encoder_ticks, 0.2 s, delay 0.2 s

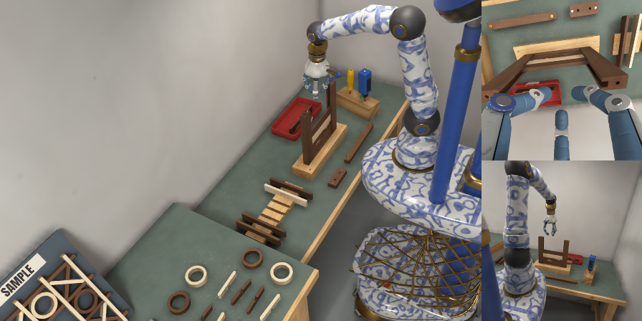R joints -21 7 -28 110 3 60 -60, 456 -37 338, 7 -2 -100, 61 79 3, 30, tips 0 -23 146, 20 11 146, -20 11 147. Torso joints 536. Base. Camera -239 1208 1395, 49 -53 -69, -82 -55 -15
1811,2126,1733,3298,2083,2729,1360,30,0,-23,146,20,11,146,-20,11,147,536,0,0,2048

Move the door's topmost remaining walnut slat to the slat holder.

1822,2193,1687,3367,2156,2609,1177,30,0,-23,146,20,11,147,-20,12,147,536,0,0,2048
